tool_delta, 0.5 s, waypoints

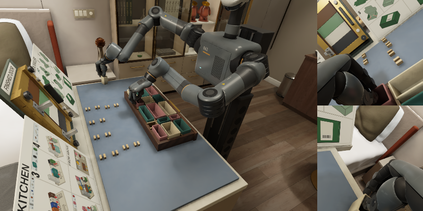R -330 564 1143, -1 100 2, -80 -2 60, 2, tips 17 37 123, 24 56 124, 6 55 125, -13 40 66. L -82 549 839, -7 100 -4, 88 8 48, 0, tips 17 -38 123, 24 -52 125, 6 -53 124, -14 -43 56. Base. Camera 632, 4 56 83, 100 -7 0

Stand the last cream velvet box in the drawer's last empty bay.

R500500490500500500498t502515495i500493497m500492496r500500497 L502502508500500500500t502487495i499508497m500504498r500501500 B500500500
